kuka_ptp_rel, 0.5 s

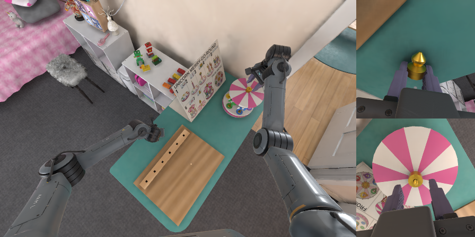R joints 42 13 15 57 -2 -101 56, 623 -446 227, 0 0 -100, -96 -29 0, 46. L joints 43 25 -82 79 -44 -47 -65, 473 94 19, 31 -2 -95, 6 100 -1, 29. Torso joints 599. Base. Head -6 69. Camera 216 -5 886, 36 -4 -93, -10 -100 0

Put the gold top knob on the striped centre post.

R: PTP_REL {A1 -4.81, A2 -3.94, A3 0.43, A4 11.16, A5 -2.02, A6 -1.08, A7 -3.14}
R: GRIP(40.3)
L: PTP_REL {A1 0.28, A2 1.80, A3 2.30, A4 4.65, A5 -3.78, A6 -1.34, A7 3.16}
L: GRIP(0.0)
